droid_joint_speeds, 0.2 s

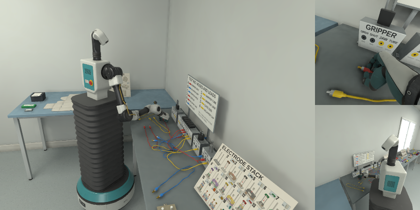R joints -9 23 99 11 -47 55, 440 -356 -4, 27 33 -91, 79 -62 1, 3, tips 18 33 106, 19 58 108, 7 44 74, -10 40 66, -22 39 59. Torso joints 419. Base. Camera -969 -1389 846, 73 58 -37, 63 -77 4

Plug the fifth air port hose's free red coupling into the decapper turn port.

[0.00, 0.00, 0.00, 0.00, 0.00, 0.00, 1.00, 0.010, 0.041, -0.025, 0.008, -0.037, -0.029, 0.000, 0.000, -0.013, 0.000, 0.005, -0.010, -0.002, 0.003, -0.008, 0.000, 0.000, 0.000, 0.00]
